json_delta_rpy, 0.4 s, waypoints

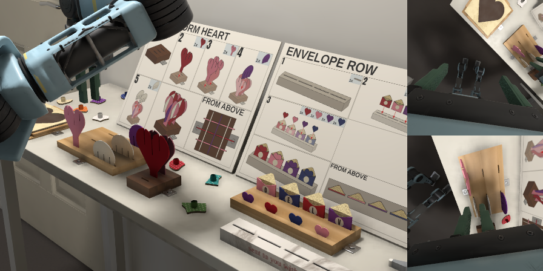R 458 -241 951, -1 -1 -100, 87 -49 -1, 19. L 431 25 1129, 0 0 -100, 0 -100 0, 110. Base. Camera -748 -886 1400, 88 28 -38, 30 -95 -1

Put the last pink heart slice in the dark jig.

{"right": {"position": {"x": 19.7, "y": 53.5, "z": -44.5}, "rotation": {"roll": 0.3, "pitch": -0.2, "yaw": 0.0}, "grip": 0.22}, "left": {"position": {"x": -0.1, "y": 0.1, "z": 0.0}}, "base": {"forward": -0.1, "left": -0.2, "turn_left": 0.0}}
